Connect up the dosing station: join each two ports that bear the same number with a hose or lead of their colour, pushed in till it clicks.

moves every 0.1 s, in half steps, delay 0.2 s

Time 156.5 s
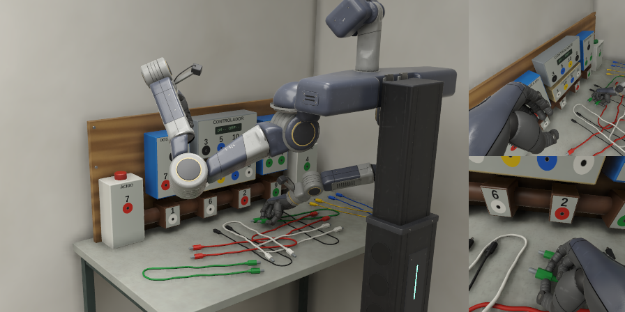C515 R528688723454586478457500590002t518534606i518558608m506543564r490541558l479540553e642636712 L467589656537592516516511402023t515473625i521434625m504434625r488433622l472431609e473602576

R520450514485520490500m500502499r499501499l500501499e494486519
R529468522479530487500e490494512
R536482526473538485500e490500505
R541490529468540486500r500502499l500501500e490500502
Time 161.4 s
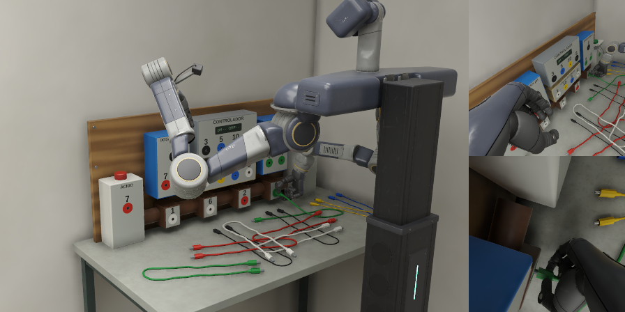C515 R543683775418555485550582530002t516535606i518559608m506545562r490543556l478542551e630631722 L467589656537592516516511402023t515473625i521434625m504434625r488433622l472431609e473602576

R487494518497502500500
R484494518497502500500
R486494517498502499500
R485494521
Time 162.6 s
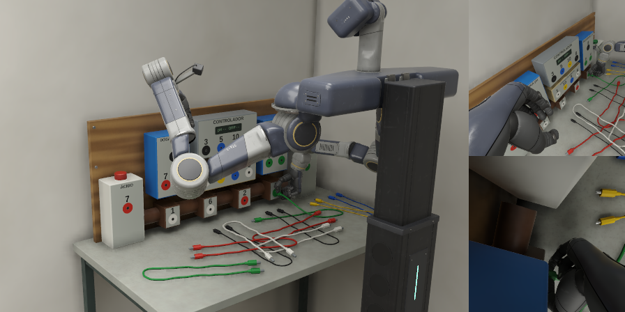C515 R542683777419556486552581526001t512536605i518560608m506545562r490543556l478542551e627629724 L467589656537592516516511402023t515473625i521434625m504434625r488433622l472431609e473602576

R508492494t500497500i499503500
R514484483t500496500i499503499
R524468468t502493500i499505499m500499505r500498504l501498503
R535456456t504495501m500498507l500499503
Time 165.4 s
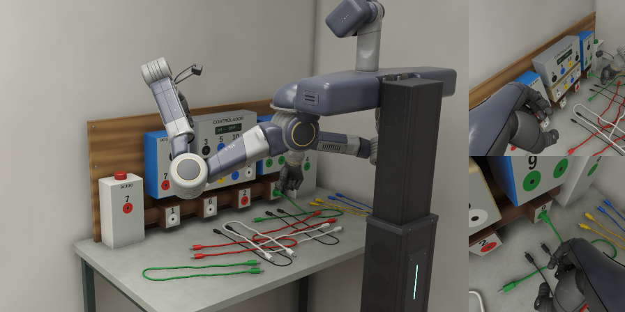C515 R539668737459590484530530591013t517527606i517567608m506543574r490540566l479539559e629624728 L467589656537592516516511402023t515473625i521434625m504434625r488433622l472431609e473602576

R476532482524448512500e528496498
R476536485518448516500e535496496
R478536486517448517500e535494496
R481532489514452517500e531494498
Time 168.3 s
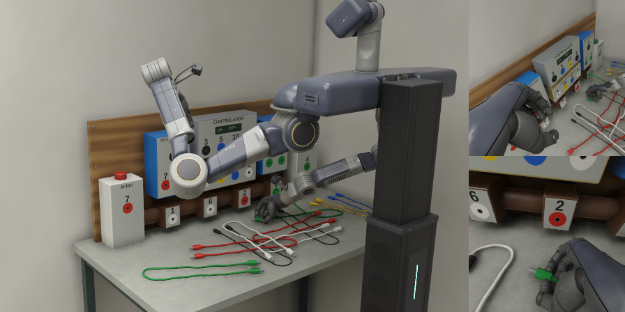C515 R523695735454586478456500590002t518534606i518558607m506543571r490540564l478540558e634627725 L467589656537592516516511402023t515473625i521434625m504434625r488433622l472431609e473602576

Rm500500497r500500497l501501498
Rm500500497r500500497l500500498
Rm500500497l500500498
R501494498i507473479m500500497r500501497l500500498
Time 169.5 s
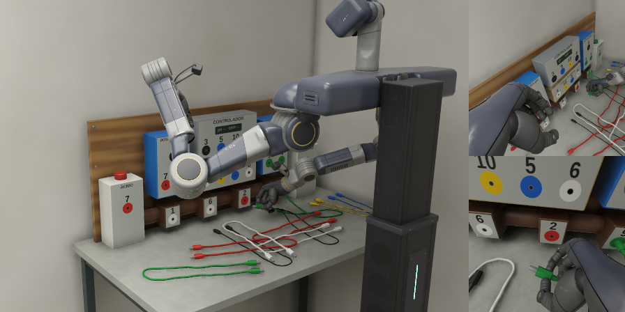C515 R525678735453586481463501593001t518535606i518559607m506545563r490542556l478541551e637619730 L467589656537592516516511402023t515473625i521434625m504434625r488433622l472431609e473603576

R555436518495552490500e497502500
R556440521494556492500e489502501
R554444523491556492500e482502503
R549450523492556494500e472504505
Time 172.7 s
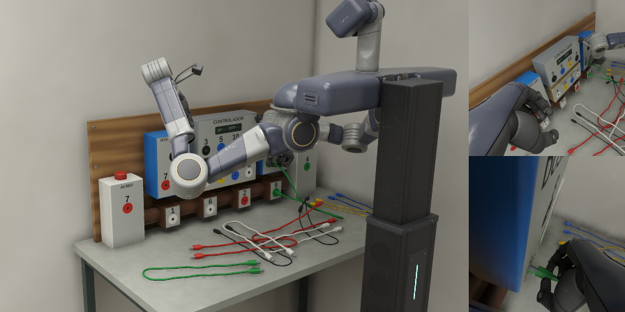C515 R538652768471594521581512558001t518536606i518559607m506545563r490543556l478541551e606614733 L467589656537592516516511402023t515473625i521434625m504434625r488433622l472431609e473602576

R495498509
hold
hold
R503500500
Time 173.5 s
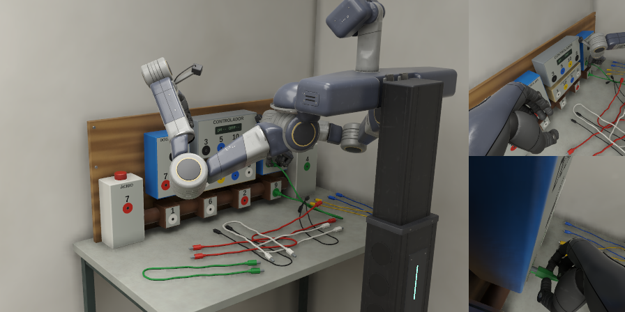C515 R538652767471593521581512558001t518536606i518559607m506545563r490543556l478541551e607615733 L467589656537592516516511402023t515473625i521434625m504434625r488433622l472431609e473602576

R518498482e511500502
R512498489
hold
hold
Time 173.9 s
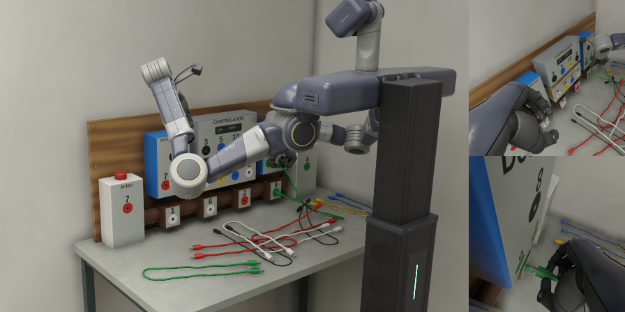C515 R541652764471593521581512558001t518536606i518559607m506545563r490543556l478541551e610616733 L467589656537592516516511402023t515473625i521434625m504434625r488433622l472431609e473602576

hold
hold
R503498500498500499500
R496500507497504495500
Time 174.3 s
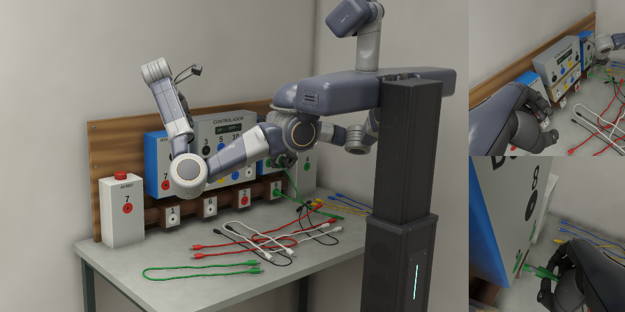C515 R541652764471594521581512558001t518536606i518559607m506545563r490543556l478541551e610616733 L467589656537592516516511402023t515473625i521434625m504434625r488433622l472431609e473602576

R490498515494506492500
R490498512494504495500
R495498506
R499498504
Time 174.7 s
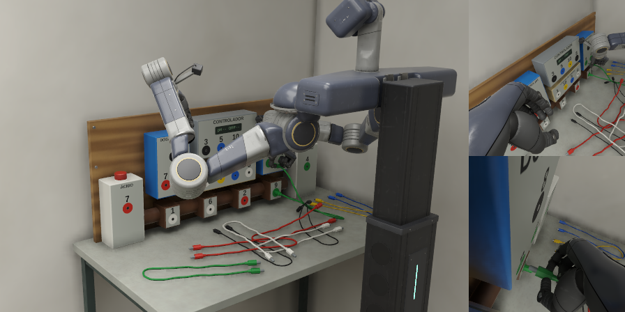C515 R540652766475595518583511555001t518536606i518559607m506545563r490543556l478541551e605613733 L467589656537592516516511402023t515473625i521434625m504434625r488433622l472431609e473602576

R499498504
R498498506
R498498506
R496498507
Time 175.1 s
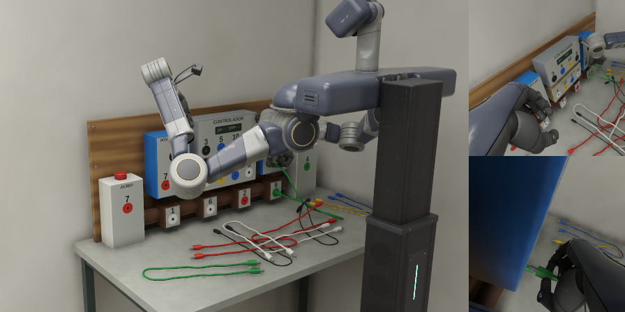C515 R539653767476595518583511555001t518536606i518559607m506545563r490543556l478541551e604613733 L467589656537592516516511402023t515473625i521434625m504434625r488433622l472431609e473602576

R496498507
R496500507
R495500509
hold
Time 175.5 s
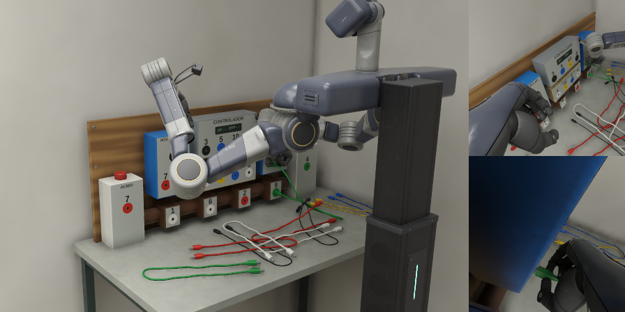C515 R538652768476595518583511555001t517536605i518559607m506545563r490543556l478541551e603612733 L467589656537592516516511402023t515473625i521434625m504434625r488433622l472431609e473602576

hold
hold
R495500509500502500500
R490500512
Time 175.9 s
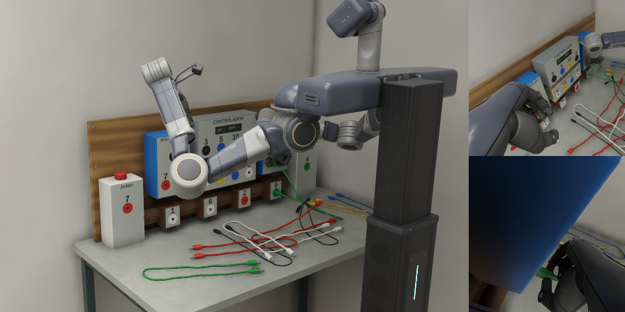C515 R537652769476595518583511555001t517536605i518559607m506545563r490543556l478541551e603612733 L467589656537592516516511402023t515473625i521434625m504434625r488433622l472431609e473602576

R490500512500502500500
R490498512500502500500t506525482i507472478
R487498515500504500500
R484498518
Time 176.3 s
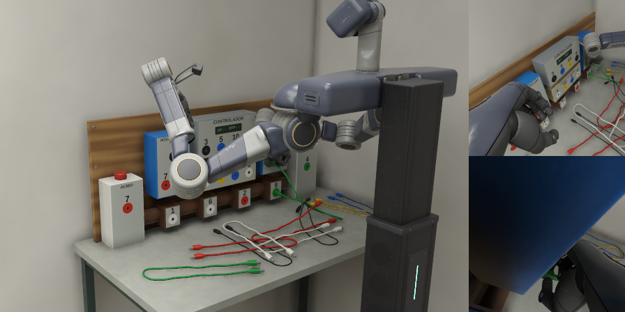C515 R537652770476595518584511553001t516537605i518560607m506545563r490543556l478541551e600611733 L467589656537592516516511402023t515473625i521434625m504434625r488433622l472431609e473602576

R482498521502502501500
R482498521502502501500
R484498518
hold
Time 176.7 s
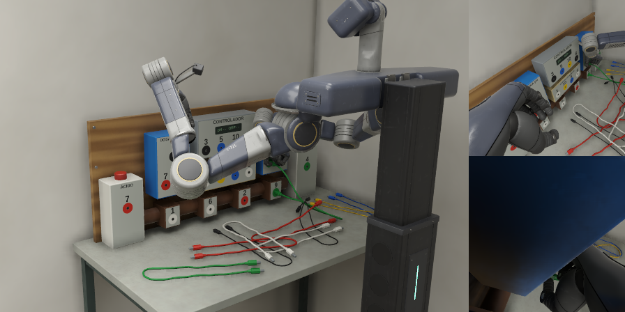C515 R535652771477595520586511550000t514537605i518560607m506545563r490543556l478541551e598610733 L468589656537592516516511402023t515473625i521434625m504434625r488433622l472431609e473602576

hold
hold
hold
R489494507
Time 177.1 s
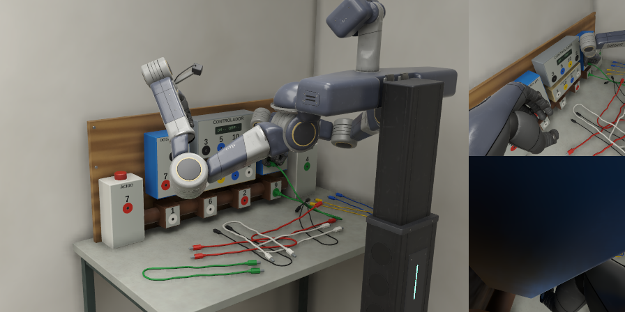C515 R534653772477595519586511550000t515537604i518560607m506545563r490543556l478541551e597610733 L467589656537592516516511402023t515473625i521434625m504434625r488433622l472431609e473602576

R488492508
R485492511
R483492514
R483490514
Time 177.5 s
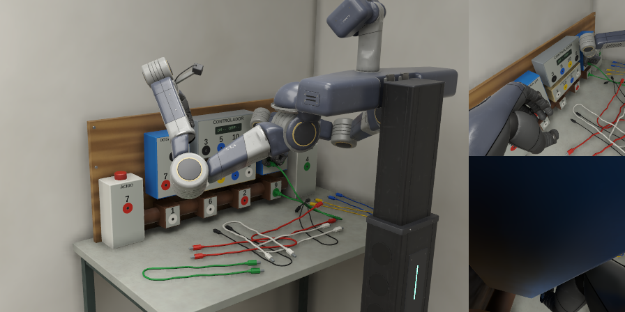C515 R534653772478596519586510550000t514537604i518560607m506545563r490543556l478541551e597610733 L467589656537592516516511402023t515473625i521434625m504434625r488433622l472431609e473602576

R483488514
R487490512
R490492512
R488494514
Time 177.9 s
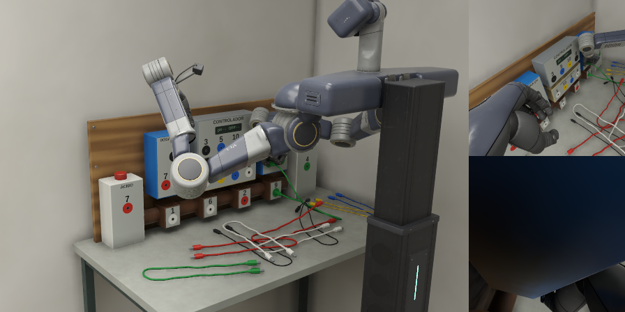C515 R534652773478596519586510550000t514538604i518561607m506545563r490543556l478541551e596609732 L467589656537592516516511402023t515473625i521434625m504434625r488433622l472431609e473602576

R487496512
R485496511
R482496511
hold
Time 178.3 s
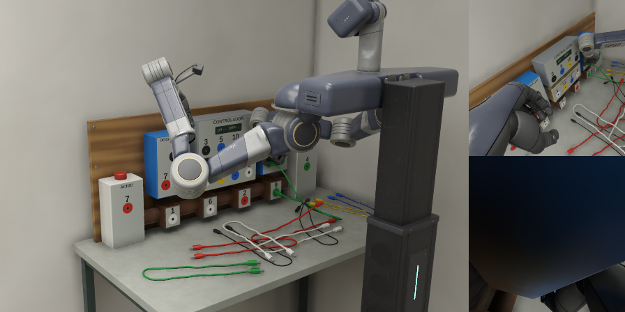C515 R534652773478596519586510550000t514538604i518561607m506545563r490543556l478541551e596609732 L468589655537592516516511402023t515473625i521434625m504434625r488433622l472431609e473602576

R481492510
R482492511
R484494515
hold
hold
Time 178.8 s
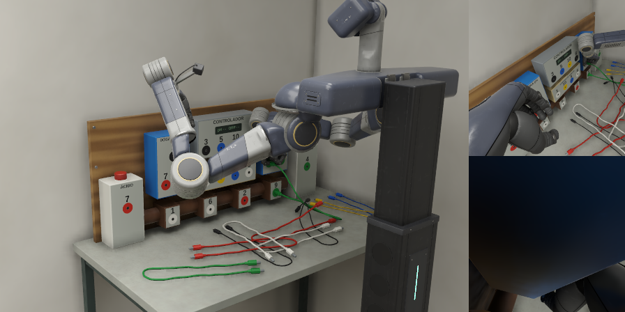C515 R534652773478596519586510550000t514538604i518561607m506545563r490543556l478541551e595609732 L468589656537592516516511402023t515473625i521434625m504434625r488433622l472431609e473602576

hold
hold
R489494509t504513492i503483491
R495494506t500501500i500499500e503490505
R499494502t500499500i500501500
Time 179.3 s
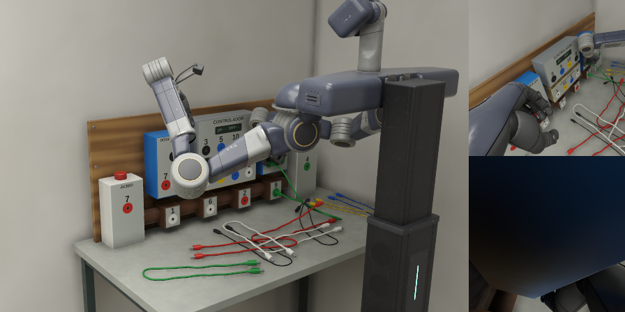C515 R534652773477596519586510550000t514538604i518561607m506545563r490543556l478541551e596609732 L468589656537592516516511402023t515473625i521434625m504434625r488433622l472431609e473602576

R503494500t499497500i498502499
R509490492t500496501i499502499
R516482485t501492500i499503499m500499503r500499502l500499502
R526472470t503493501i500503500m500500506r500496503l500499504
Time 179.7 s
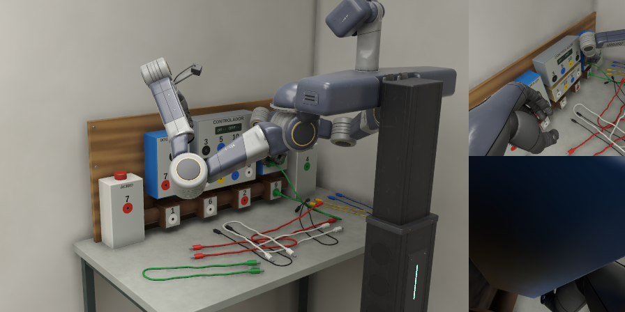C515 R534651773477595520586510551005t513535605i517565608m506545563r490543556l478541551e598609733 L466589656537592516516511402023t515473625i521434625m504434625r488433622l472431609e473602576

R536466457i500502500m500500506r500499505l500499503e528502508
R545466444499500502500t503497501i500499500m500500506r500499503l501499505e543468526
R552470436i500499500m500499505r500501505l501499504e550428540
R548480447t501499501m500499504l501499504e542428534
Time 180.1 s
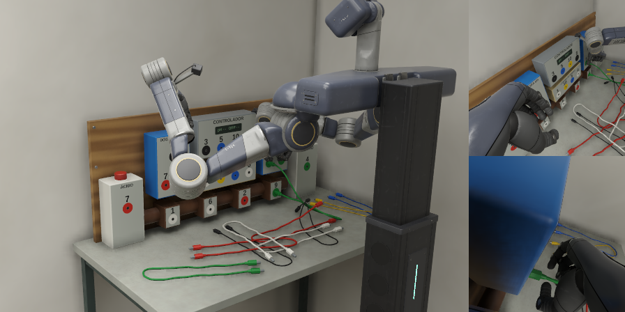C515 R540645764476595520585511551013t516528606i517568608m506544570r490541560l478540555e605607736 L467589656537592516516511402023t515473625i521434625m504434625r488433622l472431609e473603576

R537488463r500501503e526448519
R520494480r500500502e509474508
R506498492498500499500
Rr500499501
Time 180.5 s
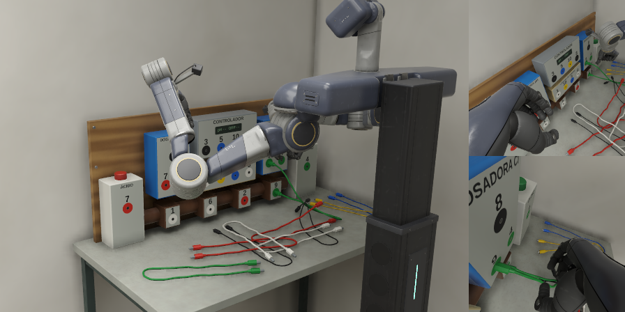C515 R548642755476595520586511551013t517527606i517567608m506543573r490541564l479539559e612596741 L467589656537592516516511402023t515473625i521434625m504434625r488433622l472431609e473602576

Rr500499501
hold
Lt500504501i500494502m500503498r500501500
Lt500516502i498481503m501515486r501512493l501505499
Rm500500501 Lt500529500i496469500m501523467r501523476l505522488
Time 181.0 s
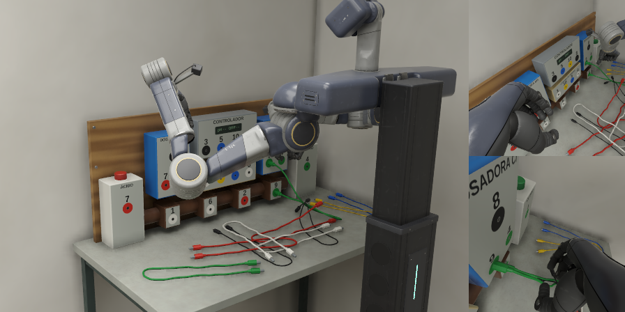C515 R548642755477595519586511551013t517527606i517567608m506543574r490540566l479539559e612596741 L467589656537592516516511402024t515473625i521434625m504434625r488433622l472431609e473602576

Lt501534498i495469497m501516462r502525456l507531468
Lt500525497i496479496m501506467r500512457l506523458
Lt500513497m501500482r501503474l501507468
Lm501500491r501500490l500499482
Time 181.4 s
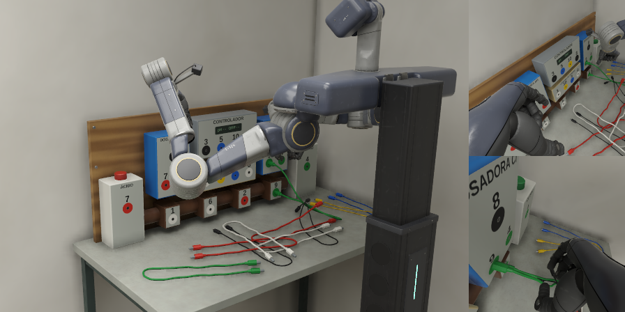C515 R548642755477595519586511551013t517527606i517567608m506543574r490540566l479539559e612596741 L467589656537592516516511402061t515505625i517400626m505456588r488460587l479459587e473602576

Lr501500498l500499493
Lt500498500i500501500r500500496l500500496
R510498498502496501500 L508506499499502502500t500486501i500509501
R521498494502488504500 L517518501496506502500t500484500i499512501
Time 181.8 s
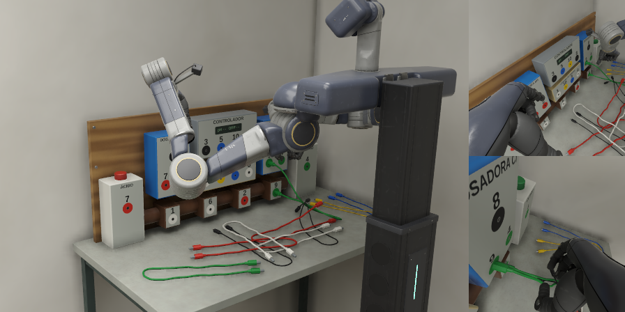C515 R548642755477595519586511551013t517527606i517567608m506543574r490540566l479539559e612596741 L467589656537592516516511402071t515512623i515396624m506456575r490460569l479461561e473602576

R535496490503478508500 L533540502493512505500t500485494i500508499
R550496488505466512500 L550564503491518508500t500487487
R551496486504466511500e595496497 L561580505490522512500t501489484i500506489e518542500
R539496488502474510500 L570592507488524514500t501489488i501512482e523544498
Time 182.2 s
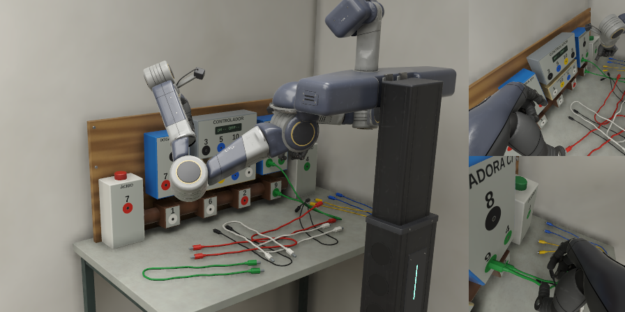C515 R552641754470594518578513561013t517527606i517567608m506543574r490540566l479539559e624597741 L471596656535593510509507401046t515494621i515410626m506456574r490460567l478461560e475608576

R522496493500484506500 L571598506488528514500t502487494i501511484e526550504
L570600504491530511500t501490498i501510491e530554508
L566602503493534505500t500496499i501510498e536556507
L561604499496538499500i501505500e540556508
